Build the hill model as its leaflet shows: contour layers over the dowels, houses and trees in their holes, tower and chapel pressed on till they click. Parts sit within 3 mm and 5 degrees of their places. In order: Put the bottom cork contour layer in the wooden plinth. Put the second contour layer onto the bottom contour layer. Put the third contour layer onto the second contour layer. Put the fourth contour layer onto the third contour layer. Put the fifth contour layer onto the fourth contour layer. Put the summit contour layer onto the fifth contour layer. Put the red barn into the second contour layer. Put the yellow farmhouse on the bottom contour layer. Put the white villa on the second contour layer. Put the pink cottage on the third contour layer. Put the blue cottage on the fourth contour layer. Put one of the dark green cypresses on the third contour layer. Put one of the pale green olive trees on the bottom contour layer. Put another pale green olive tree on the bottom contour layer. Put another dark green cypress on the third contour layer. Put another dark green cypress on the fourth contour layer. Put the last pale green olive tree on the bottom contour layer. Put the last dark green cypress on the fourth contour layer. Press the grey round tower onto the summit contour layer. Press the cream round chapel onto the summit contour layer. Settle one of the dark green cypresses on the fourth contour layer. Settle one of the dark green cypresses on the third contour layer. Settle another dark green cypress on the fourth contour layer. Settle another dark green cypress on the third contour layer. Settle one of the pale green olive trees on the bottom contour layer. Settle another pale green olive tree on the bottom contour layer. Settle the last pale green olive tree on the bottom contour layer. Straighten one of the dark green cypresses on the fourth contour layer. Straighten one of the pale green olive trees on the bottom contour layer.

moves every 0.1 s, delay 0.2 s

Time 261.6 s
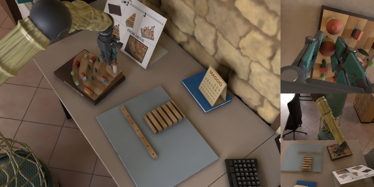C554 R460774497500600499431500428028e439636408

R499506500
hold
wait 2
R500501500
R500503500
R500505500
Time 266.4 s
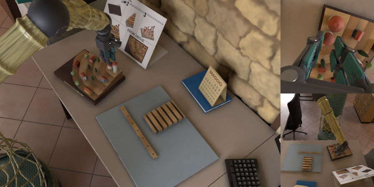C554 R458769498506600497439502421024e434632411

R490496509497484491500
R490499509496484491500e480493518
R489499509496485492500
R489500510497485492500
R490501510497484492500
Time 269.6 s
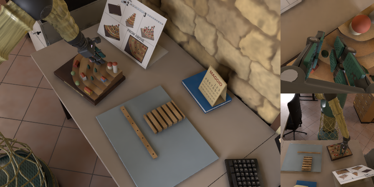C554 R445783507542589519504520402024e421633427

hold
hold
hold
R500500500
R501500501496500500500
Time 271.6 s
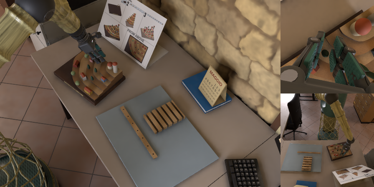C554 R445783509542591501503500400022e421639430

R500491500
R500485500
R500481500
R499479500
R498480499499499500500e502487490
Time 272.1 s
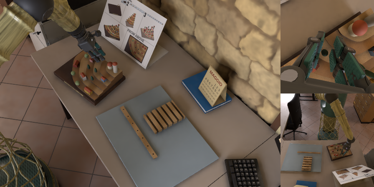C554 R445778510542591501503500400022e420634429

R496482497499496501500e505488487
R494487495499493503500e507489485
R490493492499489505500
R487497490499486506500
R486500489499485506500
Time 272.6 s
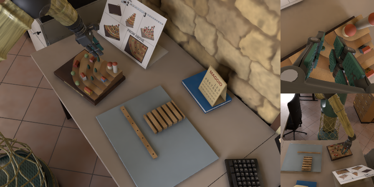C554 R442768507538592504514499401022e423628422

R486502489498485506500
R486506490498486506500e517505483
R488509491499488505500e517508486
R492511493499491504500
R494510496499494503500
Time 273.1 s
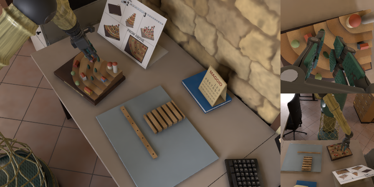C554 R435771501526596510540499409022e431628413

R496506498
hold
hold
hold
hold
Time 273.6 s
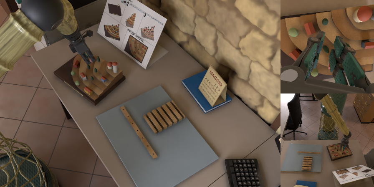C554 R433773500523597511545499411022e433630412

R501500500
hold
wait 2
R500501498503500500500
R500503496507500500500
R501504494510500500500
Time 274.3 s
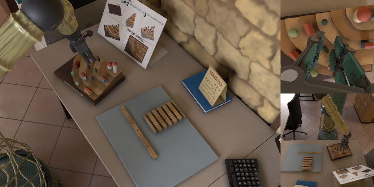C554 R433774500523596513545501411022e433630411

R501505493511500501500e501493491
R500507494510499501500e503498493
R500509496507499500500
R499511499503500500500
R498513502
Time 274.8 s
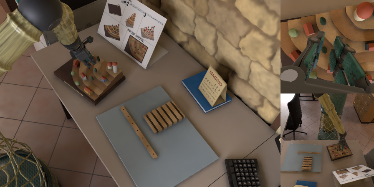C554 R434778497522593530546517413022e434627409

R499513503
R500513503
R500510502501500500500
R500506501
R500503500
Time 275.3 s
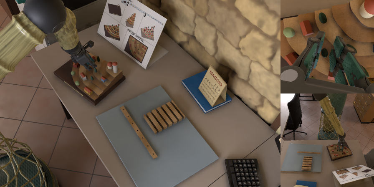C554 R434784498522593530545518413022e435633411

hold
hold
R500500500500500500478
hold
hold
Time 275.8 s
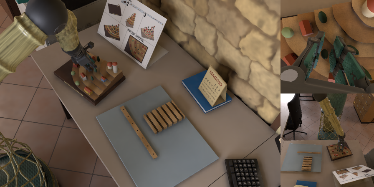C554 R434785498522593531545518413014e435634412

hold
R500500500499500500500
R500500501496500500500
R500500503493500499500e486495515
R500500504491500499500
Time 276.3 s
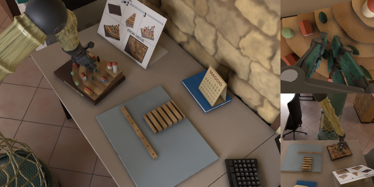C554 R434785499522594527545515412013e434633413

R500500504491500499500
R500500503492500499500
R500500502492500500500e496505508
hold
R499500501499500500510
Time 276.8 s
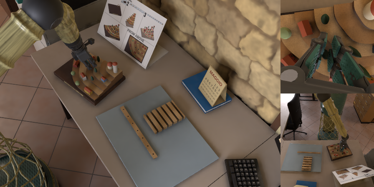C554 R434785500523597512546500411013e430635419

R500500500500500499509
hold
R500499500500500500500
hold
R500500500
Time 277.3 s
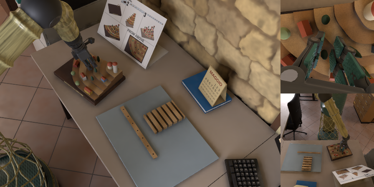C554 R434785500523597511546499411022e430635419

hold
hold
hold
R500495500
R500491500
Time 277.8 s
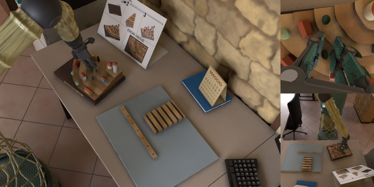C554 R434785500523597511546499411022e430635419

R499486500e502493492
R499482500e503491490
R501478499
R502477498
R507479494500498500500
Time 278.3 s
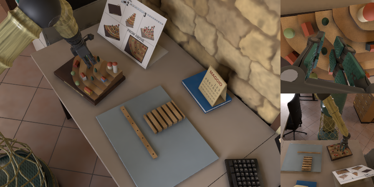C554 R434776500523597512546500411022e430629415

R513482490500497500500
R518490487500496500500e514497478
R518499486500495500500
R514506490500496500500
R509507494499498500500
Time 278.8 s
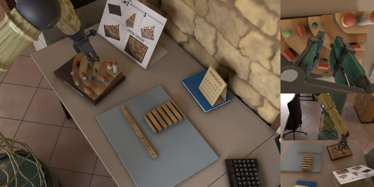C554 R442770494523596514552500415022e435625405

R504505497499499500500
hold
hold
hold
R500501499503500500500
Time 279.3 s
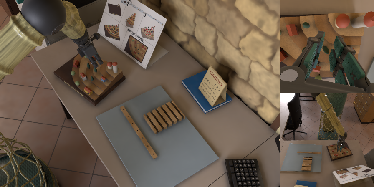C554 R444771493522597513553499415022e437627404

R500502497507500500500
R501502493510500500500
R501504491512500500500e499491491
R500507493511500500500e502497493
R500509496508500501500e504502495
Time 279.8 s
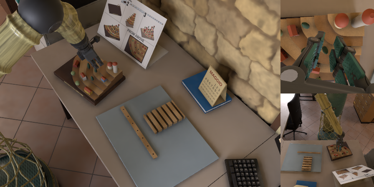C554 R444773491522594527553511416022e436623402

R499511499505499501500e506507499
R499513502e506511502
R499513503
R500513503
R500509503
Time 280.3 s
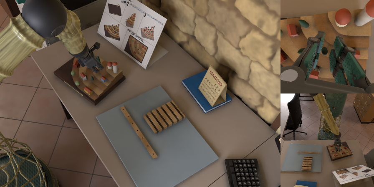C554 R444780490521592534553519418022e439628402

R499507502
hold
R500501500
hold
R500500500500500500478
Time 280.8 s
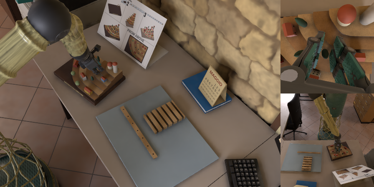C554 R444783491521592534553519418022e440631403

hold
hold
hold
R500500500498500500500
R500500502494500500500
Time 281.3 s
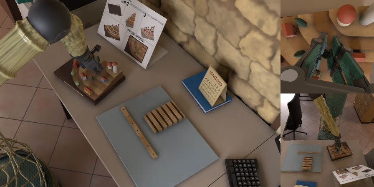C554 R444783491521592534553519418013e440631403

R500500504491501499500
R500500504490501499500
R500500503490500499500
R501500503491500500500
R500500502493500500500
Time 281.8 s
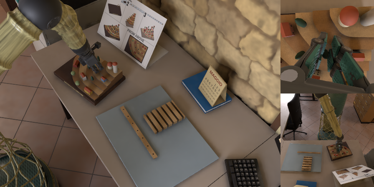C554 R444783493522596518553504415013e433629411

hold
R500500501499500500510
R500499500500500500509
R500500500
hold
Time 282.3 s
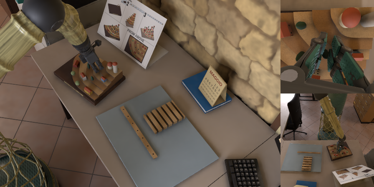C554 R444783493522597513553500415022e434631412

hold
hold
R500496500
R500491500
R500486500
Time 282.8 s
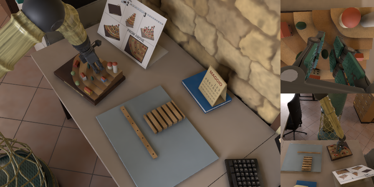C554 R444782493522597513553500415022e433631412

R499482500
R499480499
R499480499500499500500e501489488
R498483498501496499500e502490488
R498487497501493499500e501490489
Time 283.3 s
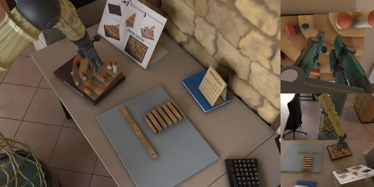C554 R443772493522597514554500416022e433625407

R498491495502490499500e501491489
R496495493502487498500e501491489
R495498491503485497500e501492490
R495499491503485498500e501493490
R496499491503485498500e501493490
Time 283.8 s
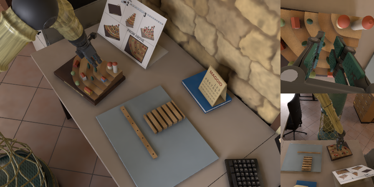C554 R442768490522595523570501429022e433619401

R496500491503484497500e501494490
R495502491503484497500
R495503491503484498500
R495505492503485498500
R496508492503487498500
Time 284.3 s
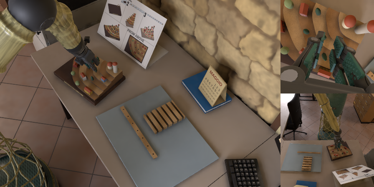C554 R439769485517592534588501453022e435617396

R497509494502490499500
R498508496501493499500
R498504499501496499500
R499501500
hold
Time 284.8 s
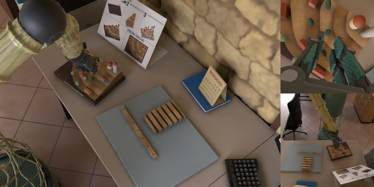C554 R438772482514591540595500469022e441622390

hold
R499502498502500501500
R500503495506500501500
R502504491511500501500e541539448
R502505490514500501500e541548442
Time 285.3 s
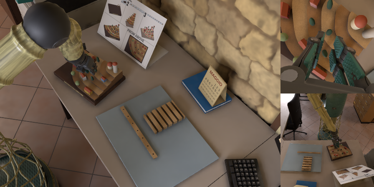C554 R438773481513588546595502469022e447627383

R500507494512499501500e536552446
R499509497509500500500
R501511500505500500500
R501513501502500500500
R499513504
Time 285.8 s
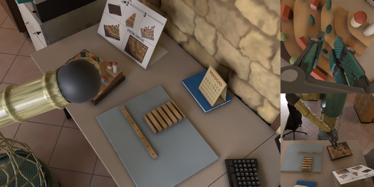C554 R439778478511580559595508471022e464650361

R499513504
R500511502
R500508501
R499504501
hold
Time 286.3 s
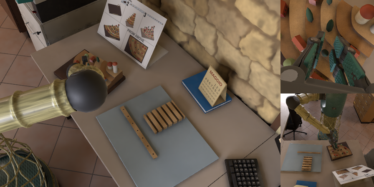C554 R439784480511579560595508470022e466658362

hold
R500500500500500500478
hold
hold
R500499500
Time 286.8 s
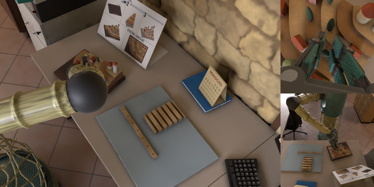C554 R438784480511579560595508471013e466658362

hold
R500500502496500500500
R500500503492500499500
R499500505490500499500
R499500505489500499500
R500500504489500499500e467459552
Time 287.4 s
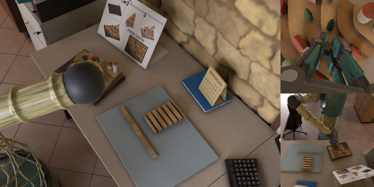C554 R438784481512584554595506470013e460648373

R500499503490500499500e465462549
R500499502
R500499501498501499510
R500500500500500500509
R500500500500500500500
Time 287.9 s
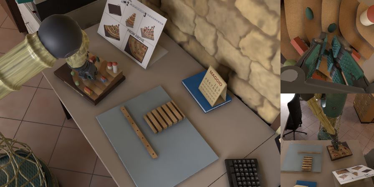C554 R438784482513591540595500469015e448634391

Re498498502
hold
hold
hold
hold
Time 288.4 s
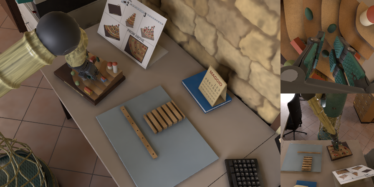C554 R438784482513591540595500469022e447633392

hold
R500496500
R500491500
R500485500
R499481500
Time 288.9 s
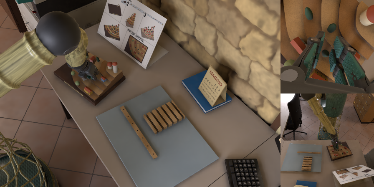C554 R438783482513591540595500469022e446632391

R499479499498501498500
R497479498495503496511e466466522
R490482496492503496500
R482487492490502498500e446464539
R477493488489500502500e464477524
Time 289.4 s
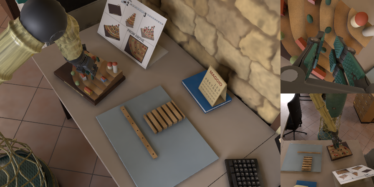C554 R437773481517592536594495467030e432616399

R474499484489499506500e491493503
R473506483491499509500e516508488
R475513485493499510500e531521482
R480519489494499508500e526524492
R486524493495499504500e513522506
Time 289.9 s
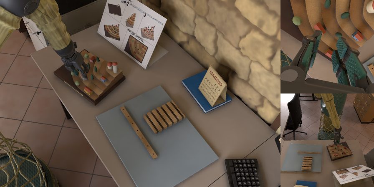C554 R424772473510598519595496468033e429613400

R491522496496500502500
R494517498498500501500
R497509498
R499503499
hold
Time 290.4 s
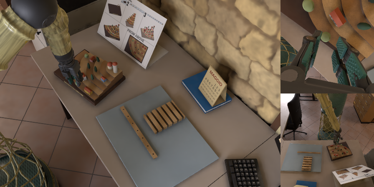C554 R419782470504599512595500469033e432621405

hold
R498501500500500497500
R496502500500500493500e467486529
R494502501500500489500e456486538
R493504501500500488500e461492535
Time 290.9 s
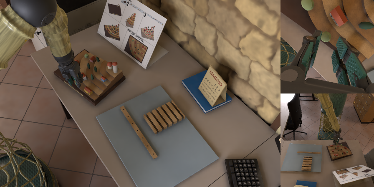C554 R418783470507599512595497469033e425618411

R495507499500500489500e479502523
R498509499501501492500e496509512
R500510500501500495500e508513504
R501511500500500498500e515515498
R502509500e512512498
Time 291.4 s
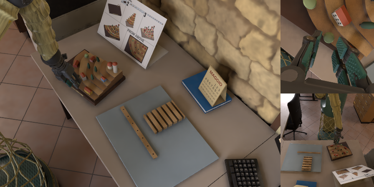C554 R416787470526596513593479469033e416620422

R502507500e506507500
Re502503501
hold
hold
R500500500500500500467
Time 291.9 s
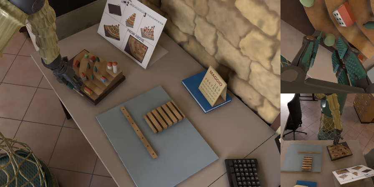C554 R417790470526596513593479469033e419623421

hold
hold
hold
R500500500500500501500
R501500500500500504500
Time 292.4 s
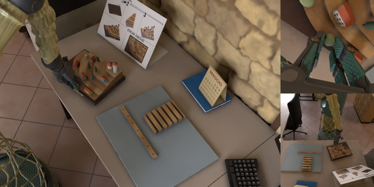C554 R417790470526596513593479469022e419623422

R502500500500500508500
R502499500500500509500
R502499501500500509500
R503499501499500510500
R503500500499500509500
